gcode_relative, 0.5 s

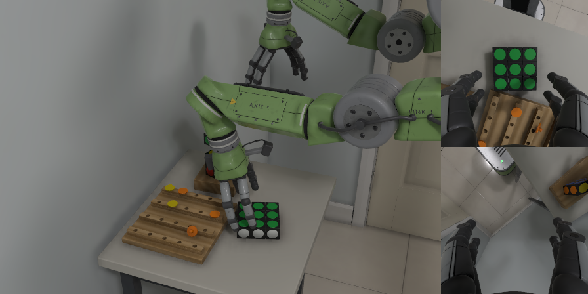R 460 -260 966, 0 0 -100, 65 76 0, 126, tips 18 -74 147, 18 74 147, -18 74 147, -18 -74 147. L 429 99 835, -25 -6 -97, -25 97 0, 112, tips 19 64 147, 18 -64 147, -18 -64 147, -18 64 147. Base. Camera 156 949 1518, 31 -80 -52, -94 -35 -2

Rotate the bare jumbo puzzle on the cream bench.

T2 G91 G1 X-0.9 Y1.3 Z-10.3 A0.0 B0.1 C1.5 S100.9
T2 M100 (thumb) 0.0 -5.5 0.6
T2 M100 (index) 0.0 5.4 0.1
T2 M100 (middle) 0.0 5.4 0.1
T2 M100 (ring) 0.0 -5.4 0.1
